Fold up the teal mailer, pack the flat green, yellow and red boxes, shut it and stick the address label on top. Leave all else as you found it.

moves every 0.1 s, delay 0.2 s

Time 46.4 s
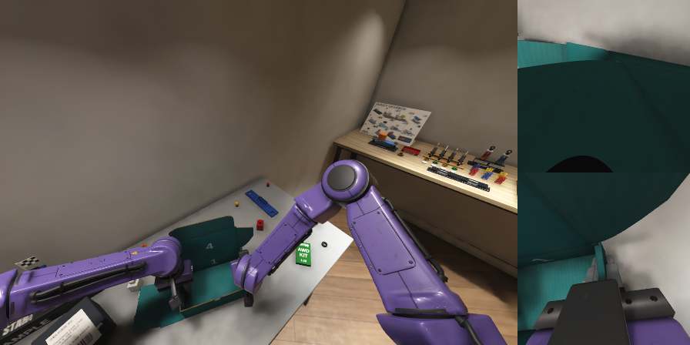C536 R485665336482580557595500531014e548558322 L438661310500600500595500530021e382570257

R508500503 L484472497503499498500
R517500505 L479485496506499497500
R530500509 L476498496509500496500
R539500512 L474504496510499495500
R538500512 L472511497511499494500
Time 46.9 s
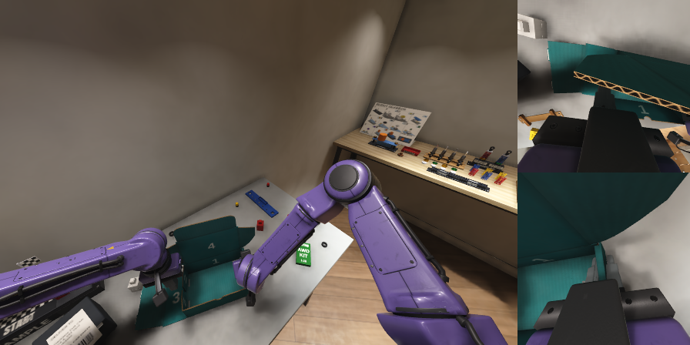C536 R488666337481580557595500531013e553558322 L432650309503600505595496531000e375568246

R531500510 L470518499512499494500
R517500506 L469530501514499493500e487526458
L469540502514498493500
L478540502510498494500
L488531502506499496500
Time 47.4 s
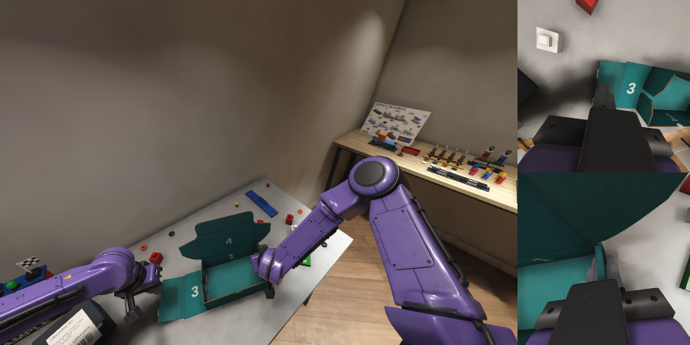C536 R501665341481580557595500531013e564556321 L419657308512597523593481530000e368577228

L498517501
L501508501501500499500
hold
L500500500
hold
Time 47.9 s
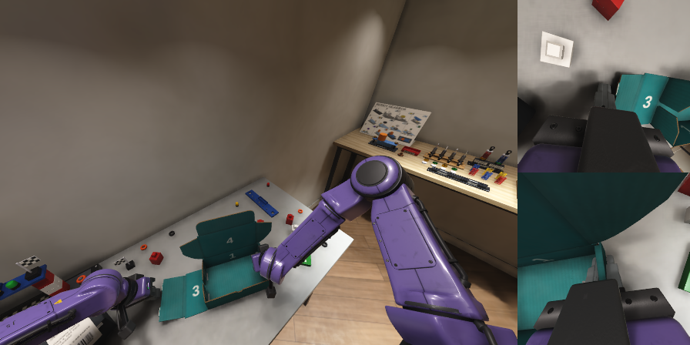C536 R501665341481580557595500531013e564556321 L415667309516594530592474530000e368580226

L501499500500500499500
L505499502502500495500
R501500500 L510498504504500489500
L512494504506500482500
L511489503507500478500
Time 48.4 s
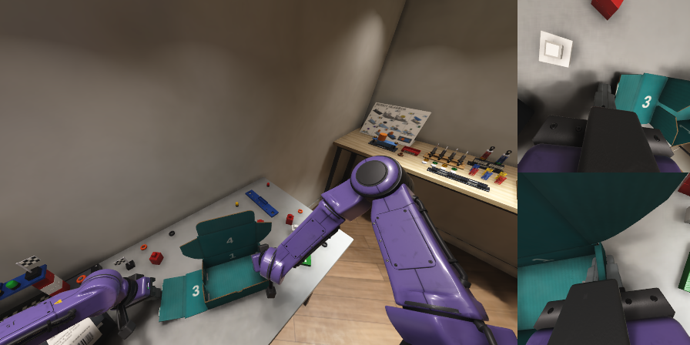C536 R501665341481580557595500531013e564556321 L416667309519593531591471530000e368580225

L511486503507500477500
L512486504507500479500
L516491506505500485500
L518495507503500491500
L518496506502500495500
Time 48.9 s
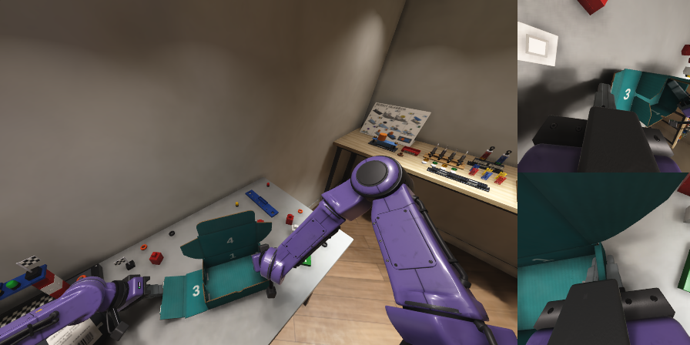C536 R502665342482580557595500531013e564556321 L421662311547579540577442525000e368582219

L515492505501500497514
L511486503501500498500
L510482503500500499532
L513481504
L516482505500500500540e501499505
